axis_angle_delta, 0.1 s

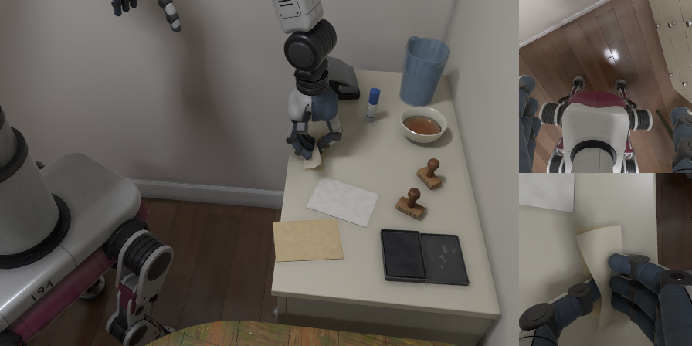R 478 -429 17, 4 -9 -100, -39 92 -9, 2, tips 0 -9 141, 23 12 145, 0 11 145, -23 12 145. L 459 -17 194, 0 0 -100, 0 -100 0, 126, tips 0 76 145, 23 -74 147, 0 -74 147, -23 -74 147. Camera -167 -784 694, 55 43 -72, 59 -80 -3

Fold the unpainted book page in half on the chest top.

right position: 0.0 0.0 -0.3; rotation: -0.93 -0.37 0.00 4.1; gripper: 0.0; thumb: 0.0 0.2 0.0; index: 0.0 -0.1 0.0; middle: 0.0 -0.1 0.0; ring: 0.0 -0.1 0.0
left position: 0.0 0.0 0.0
